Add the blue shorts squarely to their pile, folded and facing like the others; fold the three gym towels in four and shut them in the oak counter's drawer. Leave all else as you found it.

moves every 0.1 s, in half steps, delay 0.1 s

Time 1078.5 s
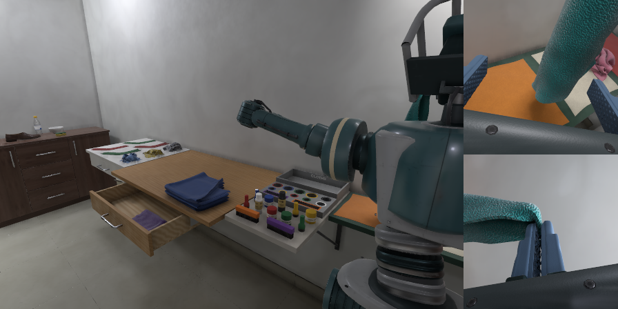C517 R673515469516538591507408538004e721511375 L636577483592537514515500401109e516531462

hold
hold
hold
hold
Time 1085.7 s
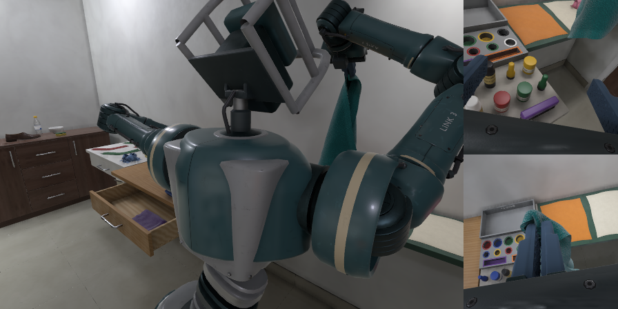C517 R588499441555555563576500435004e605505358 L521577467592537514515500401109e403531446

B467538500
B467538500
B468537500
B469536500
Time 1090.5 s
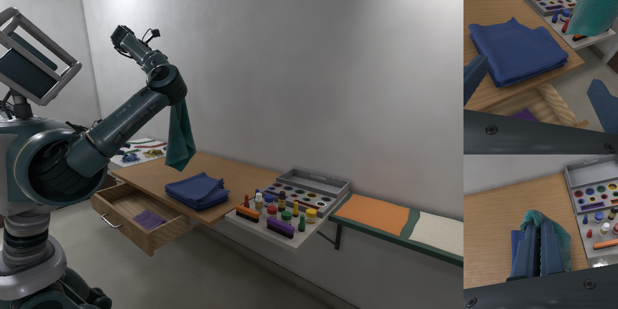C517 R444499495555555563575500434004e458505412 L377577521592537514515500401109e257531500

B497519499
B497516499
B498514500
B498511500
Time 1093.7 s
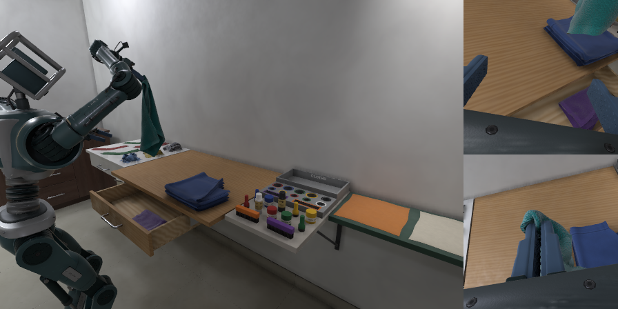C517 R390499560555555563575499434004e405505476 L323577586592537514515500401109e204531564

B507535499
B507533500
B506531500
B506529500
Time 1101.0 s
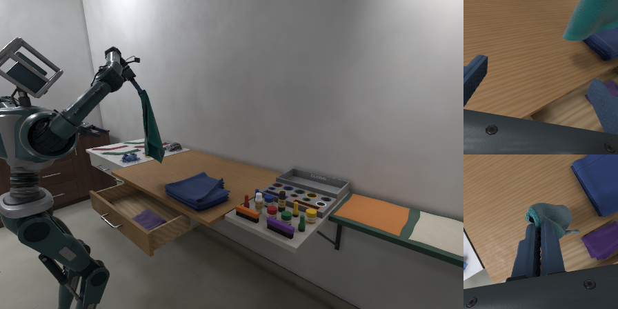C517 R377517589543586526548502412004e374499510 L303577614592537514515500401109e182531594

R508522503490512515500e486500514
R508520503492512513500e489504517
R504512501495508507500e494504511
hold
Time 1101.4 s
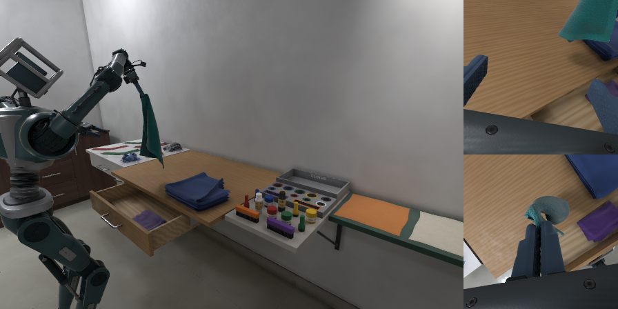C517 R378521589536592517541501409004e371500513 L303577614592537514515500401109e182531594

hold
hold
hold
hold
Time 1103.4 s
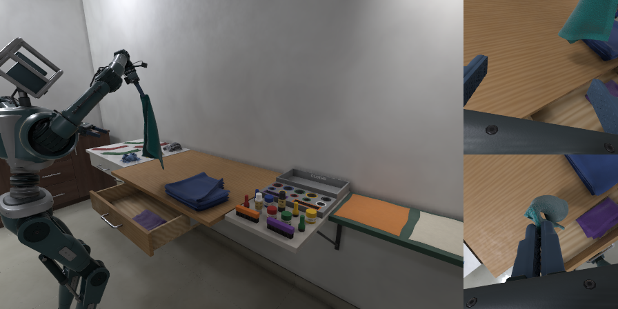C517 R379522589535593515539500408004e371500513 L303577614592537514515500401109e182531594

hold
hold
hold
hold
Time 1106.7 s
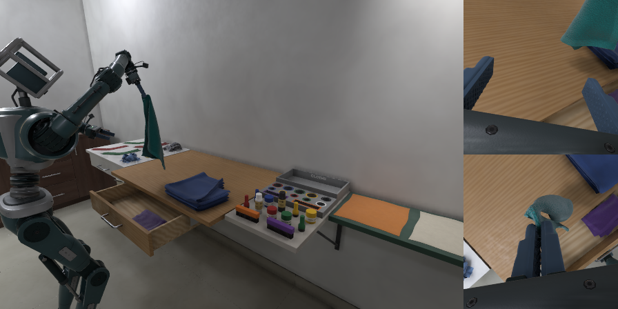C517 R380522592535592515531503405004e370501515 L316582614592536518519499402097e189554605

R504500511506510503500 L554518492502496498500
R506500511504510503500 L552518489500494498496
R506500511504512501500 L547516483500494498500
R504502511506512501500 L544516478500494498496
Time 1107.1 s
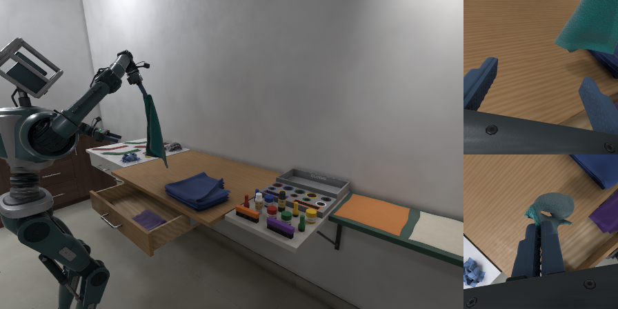C517 R381522595535592515524507403004e369501517 L328585613591535522523500403089e202576611

R504502511506510501500 L542514478502492498500
R506500511506510501500 L540514476502490498496
R506500511504512501500 L538514473500490498500
R506500511504512501500 L536512473500490498496
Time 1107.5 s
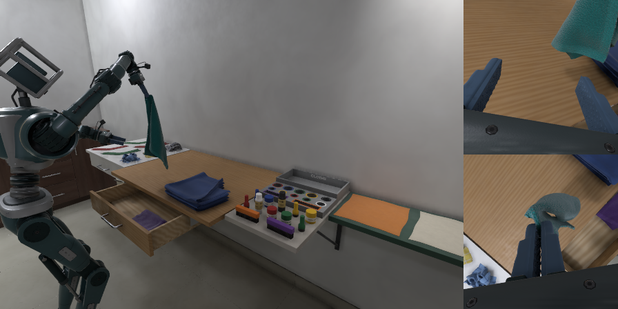C517 R383523597536592516516511402004e367502519 L336589608590533528529500404081e215591610

R504502511506510501500 L537512471500490500500
R504502511506510501500 L537512471500490500496
R506500511506512501500 L537510471502490498500
R506500513506512501500 L535510471502490498495
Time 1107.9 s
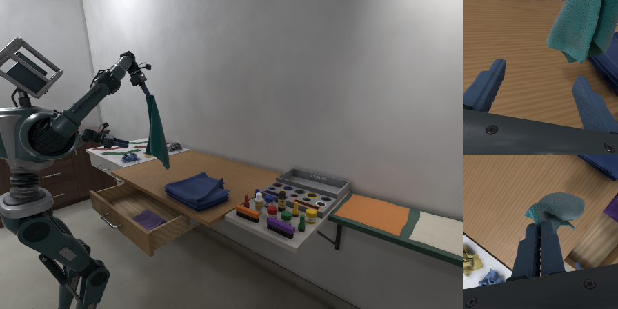C517 R384523599536592516508514401004e366503522 L344591601588533535537500407074e229602607

R504500513506512501500 L535512469500492498500
R504500511504510501500 L533510466500492498496
R506500511504510501500 L531510466500490498500
R504502511504510501500 L529508466500490498500
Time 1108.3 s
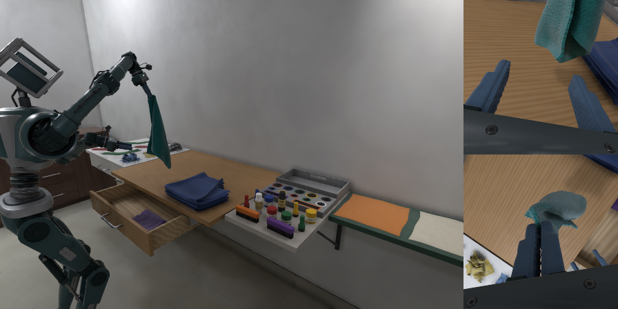C517 R385523602537591517500518402004e363504524 L352593595586531541543500410065e242609601

R503502507504508501500 L517504478
R502500502
hold
hold
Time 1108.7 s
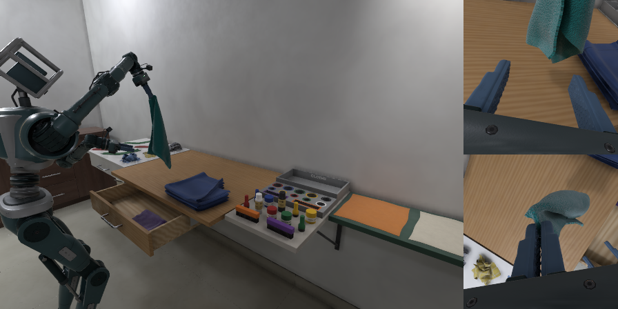C517 R386523603537591517496520402004e362505526 L355594591584531544546500411065e249613596

hold
hold
L500500500
hold
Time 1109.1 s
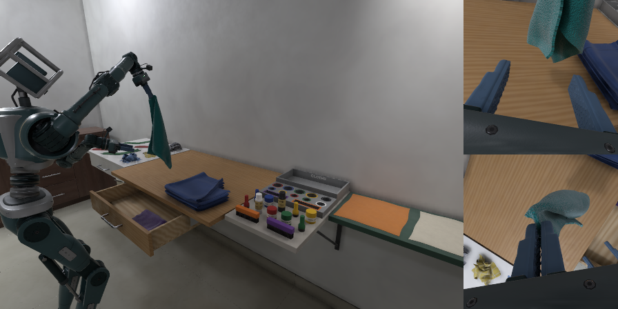C517 R386523603537591517496520402004e362505526 L355594591584531544546500411065e249613596

hold
hold
hold
hold
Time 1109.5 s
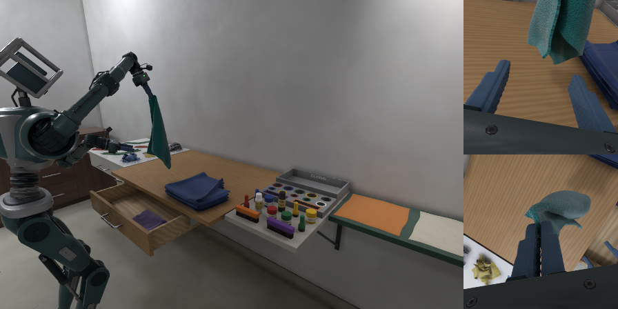C517 R386523603537591517496520402004e362505526 L355594591584531544546500411065e249613596

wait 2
L521506505500498500495
L543512512500496500490
L548514515500494500500
L544514515500496500495
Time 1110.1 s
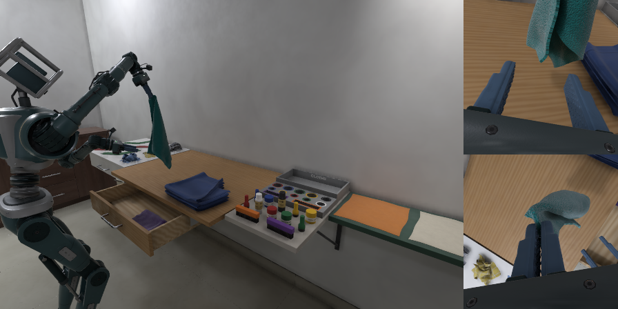C517 R386523603537591517496520402004e362505526 L361596593583531546548500412055e252613596

L538512514500496500500
L536510517502496500497
L534512517e524500491
L532512517500500500497
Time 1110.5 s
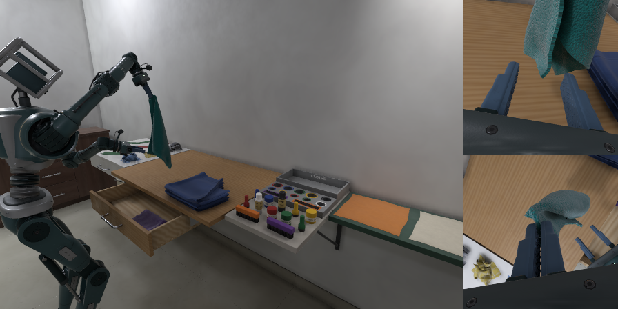C517 R386523603537591517496520402004e362505526 L369599596582531548551501414047e259612594

L530512519
L530510519500500500496
L522508513
L515506508
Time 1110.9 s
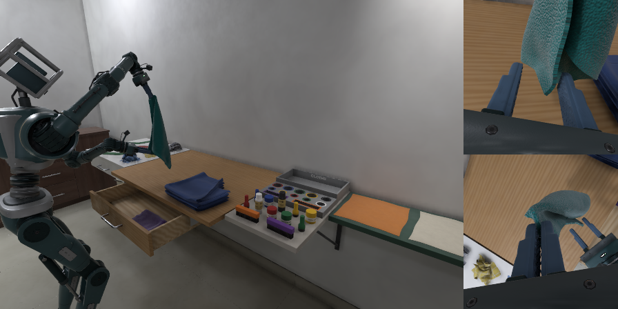C517 R385523603537591517496520402004e362505526 L375601600582531548551500414040e263612594

L505502505
hold
L500500502500500500490
L500500500
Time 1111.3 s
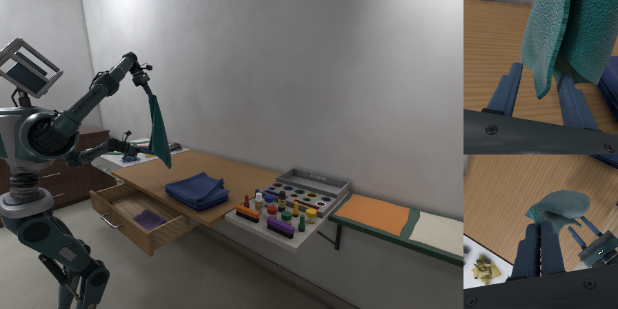C517 R385523603537591517496520402004e362505526 L377602601582531548551500414035e264611594

hold
hold
L500500500500500500490
hold
hold
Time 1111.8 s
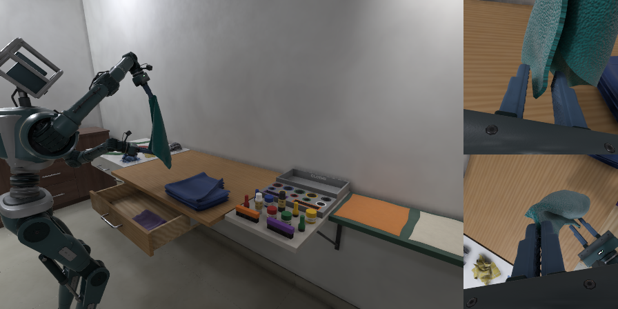C517 R386523603537591517496520402004e362505526 L377602601582531548551500414021e264611594

hold
L500500500500500500490
hold
hold
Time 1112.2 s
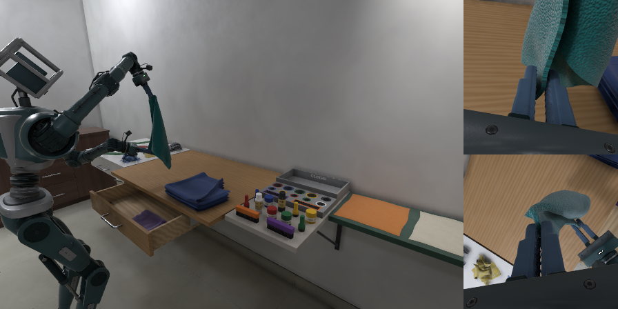C517 R386523603537591517496520402004e362505526 L377602601582531548551500414011e264611594

hold
L500500500500500500495
L500500500500500500495
hold
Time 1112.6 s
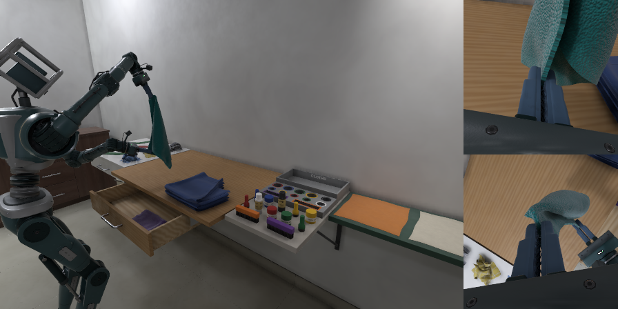C517 R386523603537591517496520402004e362505526 L377602601582531548551500414003e264611594

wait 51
R503500492497490495500 L489492506505502505500
R506500485492480489500 L478486515511504510500
R507500481492476487500 L475482519513504510500
R507502483492474487500 L475482517513506510500
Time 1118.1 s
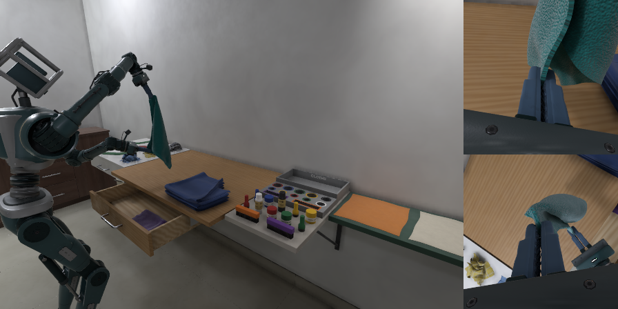C517 R386523602540590517504517402004e364504523 L375600602582532548549505413003e262610597

R507502483490474486500 L475482517512506512500
R506502485490474486500 L475484517512506512500
R504504484490474486500 L475482517513504510500
R504506484490474486500 L476484515513504510500
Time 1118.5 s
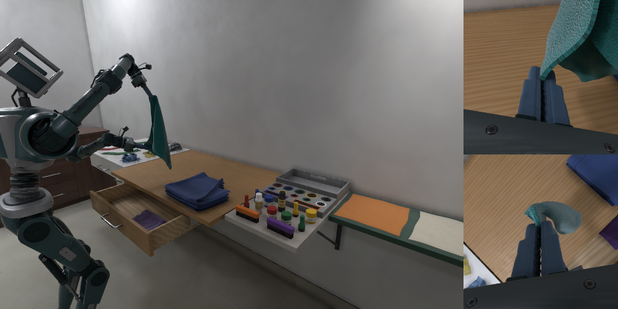C517 R388524598545587519524509403004e370502517 L369596606581534548545518412003e259605603

R506506485490476486500 L478484515512506512500
R506506485490476486500 L478484515512506512500
R504508484490474486500 L478484515512506512500
R504510484490474486500 L478486515512506512500
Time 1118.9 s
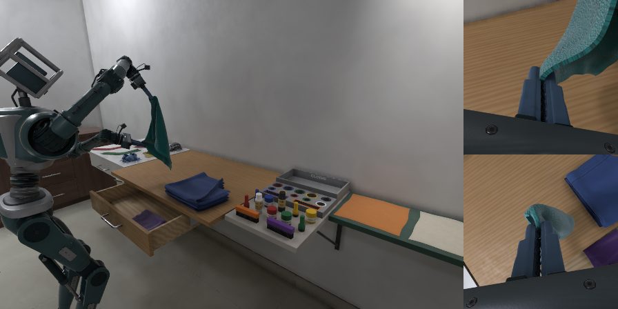C517 R389525595550584522542498409004e374501512 L364593609580536548539529413003e255601608

R506510485492474487500 L478484515513504510500
R504510484492474487500 L478484515513504510500
R504510484490476486500 L478484513513506510500e482482513
R504512486490476486500 L478486513512506512500
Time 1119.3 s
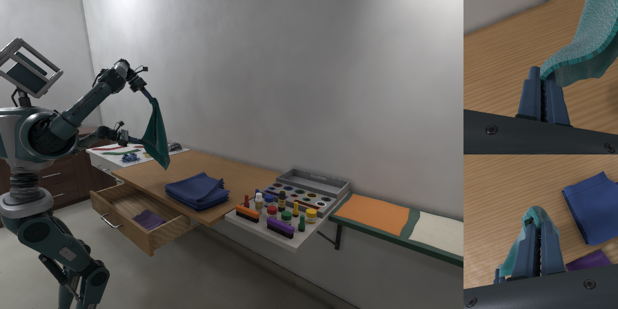C517 R390527591554580527558488420004e378501506 L359589612579538549533540415003e251596613

R504512486490474486500 L478488513512506512500
R504512486490474486500 L480486511511506510500e480466523
R502512484490476486500 L480486513511504510500e480460525
R502512486490476486500 L478486513512504512500e481462521
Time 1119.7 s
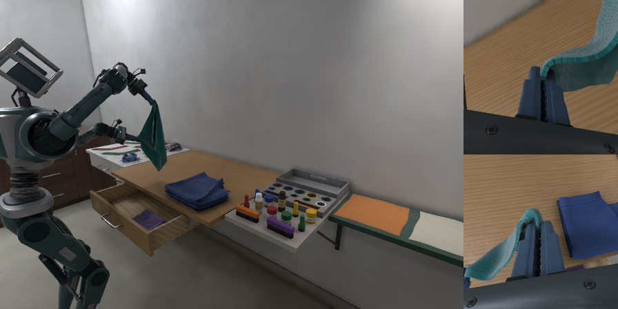C517 R390530589556577531569477431004e382502501 L355587615578539549527549417003e247591616

R502512486490474486500 L478488511512506512500e481464517
R502512486492474487500 L480488511512506512500e481464517
R502514486492474489500 L482488510512506512500e481462517
R502516486492474489500 L482488510510506512500e482462515
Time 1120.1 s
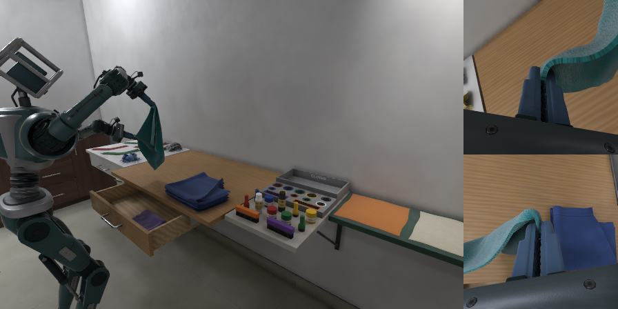C517 R391532585558573536577465447004e385503495 L351584617577541549519559421003e242583621

R500518488492472489500 L480490509510506512500e480464513
R500520488492472489500 L480490509510506512500e480466511
R500522488492474489500 L480488509510506512500e482466510
R500524488492474489500 L481488507510506512500e483466508
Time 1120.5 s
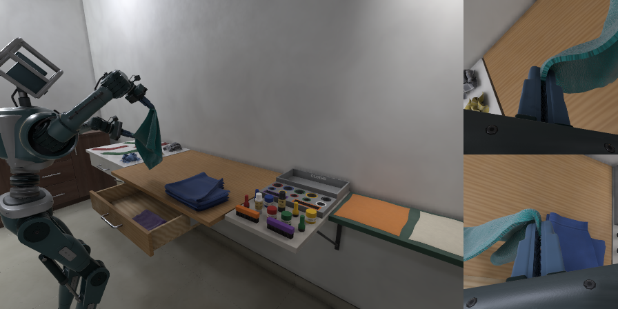C517 R391537582556570544583454468004e389505489 L346581619575544550509567427003e238575623

R500524488490474486500 L481488507512506512500e483466508
R500526486490472486500 L481490507512506512500e483466506
R500530486492472489500 L483490508510506512500e485472504
R500532488492474489500 L483488506510506512500e485468504
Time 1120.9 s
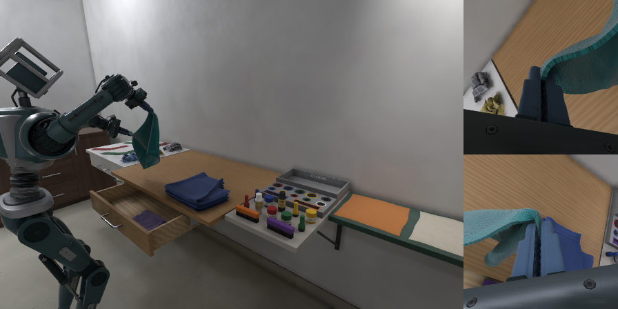C517 R391542580553568550582445488004e393508484 L342579621573546550500574433003e234567625

R500532488492474489500 L481490503510506512500e481456505
R498532488492472489500 L481490505510506512500e479442505
R498534486492472489500 L481490505512506512500e479436503
R498538488492474489500e506510485 L481490505510506512500e484434500
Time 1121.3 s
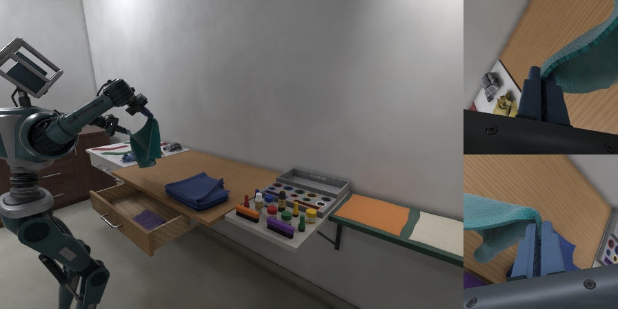C517 R391549577548567556578438508004e396513478 L338576622572548551490579439003e231558626

R498538488492474487500e510520475 L483492504510506512500e484434498
R498538488492472487500e510528473 L481492503510506512500e487434494
R500540486492472489500 L484490502510506512500e489436490
R498540488492474489500 L484490502510506512500e488434488
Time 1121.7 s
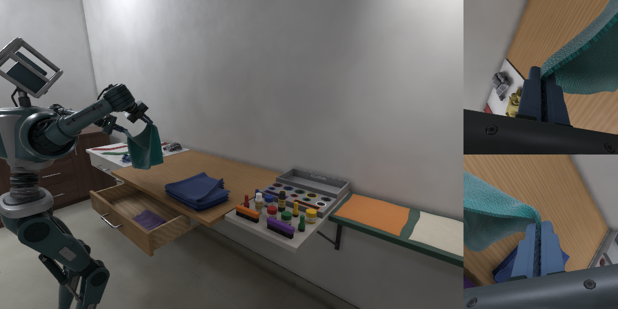C517 R390557574542567561568432527004e398517472 L334575623570550552481583447003e227544625

R496542487492474489500 L482492501510506514500e490434484
R498542488492472487500 L481492503510506512500e493436481
R498542488492472487500 L484492502510506512500e493440481
R498542488492476489500 L486492502510506512500e497438477
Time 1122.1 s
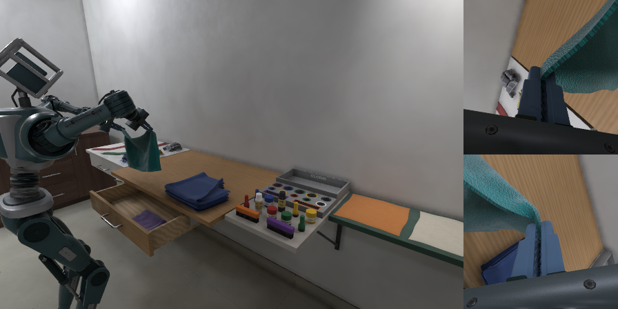C517 R390566571536567565555429543004e400522467 L331573623568551553471584455003e225530622

R497526492493486493500 L490496501e500462484
R499508496496494497500 L496498501502500502500
hold
hold
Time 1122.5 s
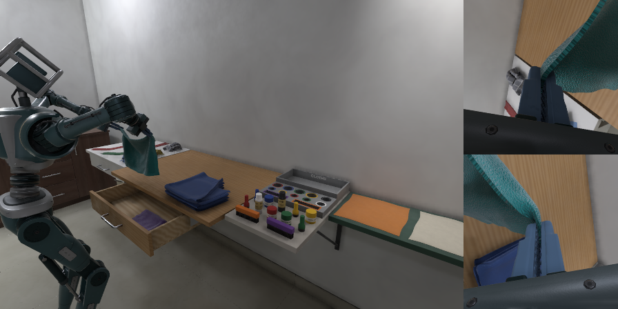C517 R389572569531568566546428552004e401525465 L328572623566552554466585460003e224522619

hold
R500502500 L500502498
R502514498 L498512500502500500500
R505526495 L498524500
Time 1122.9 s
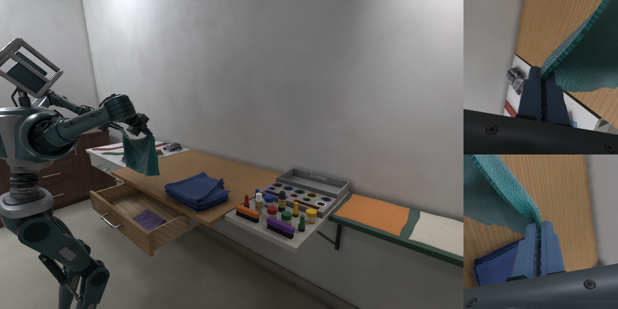C517 R389572570531568566546428552004e401525465 L328572623566552554466585459003e224522619

R505532493 L496532499
R505532493 L496532499
R505532493 L496530499
R505532491500500500500 L496532499500502502500
